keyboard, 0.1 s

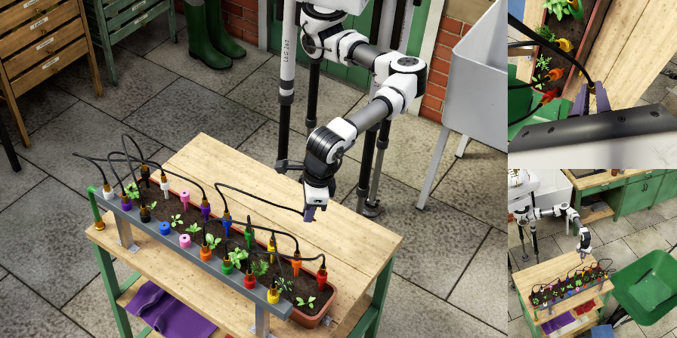R 117 1177 989, -12 99 -2, -2 2 100, 13. Base. Camera 2199, -1 72 70, 100 1 0

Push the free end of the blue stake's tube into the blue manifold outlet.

> a15 r21 w4 k1 q3 j3 x12
